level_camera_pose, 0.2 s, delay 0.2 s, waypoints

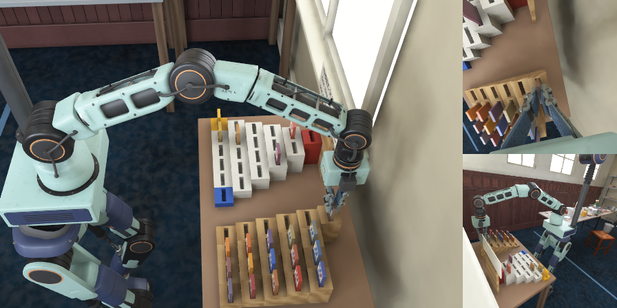R 262 1007 657, 0 100 0, 100 0 7, 8. Base. Camera 1153, 0 78 63, 100 0 0
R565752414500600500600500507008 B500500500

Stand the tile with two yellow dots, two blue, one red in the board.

R563739417500600500600500506000 B500501499
